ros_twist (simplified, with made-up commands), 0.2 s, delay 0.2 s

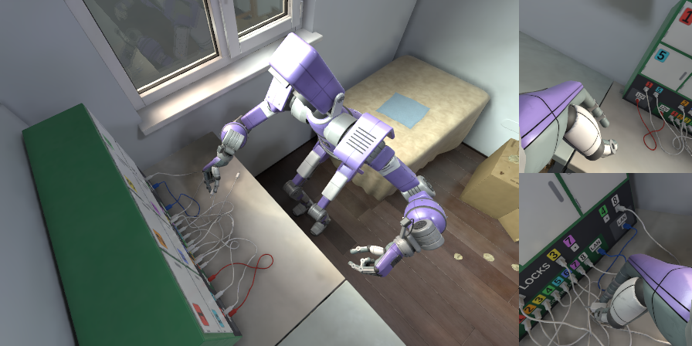R 554 -142 136, 52 61 -60, 52 -78 -34, 2, tips 16 34 124, 16 57 126, 7 44 65, -10 42 58. L 359 402 163, 42 -73 -54, -86 -50 0, 12, tips 15 -27 124, 15 -66 126, 7 -43 74, -10 -40 66. Base. Camera 674 400 1006, -30 -45 -84, -76 64 -7

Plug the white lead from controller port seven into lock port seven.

right_twist: {linear: {x: 0.112, y: -0.083, z: 0.006}, angular: {x: -0.08, y: 0.02, z: -0.73}}
right_gripper: {position: 0.000}
right_thumb: {thumb_x: 0.000, thumb_y: 0.000, thumb_z: 0.000}
right_index: {index_x: 0.000, index_y: 0.000, index_z: 0.000}
right_middle: {middle_x: 0.000, middle_y: 0.000, middle_z: 0.000}
right_ring: {ring_x: 0.000, ring_y: 0.000, ring_z: 0.000}
left_twist: {linear: {x: 0.000, y: 0.000, z: 0.000}, angular: {x: 0.00, y: 0.00, z: 0.00}}
left_gripper: {position: 0.013}
left_thumb: {thumb_x: 0.000, thumb_y: 0.000, thumb_z: 0.000}
left_index: {index_x: 0.000, index_y: 0.000, index_z: 0.000}
left_middle: {middle_x: 0.000, middle_y: 0.000, middle_z: 0.000}
left_ring: {ring_x: 0.000, ring_y: 0.000, ring_z: 0.000}
cmd_vel: {linear: {x: 0.000, y: 0.000}, angular: {z: 0.00}}
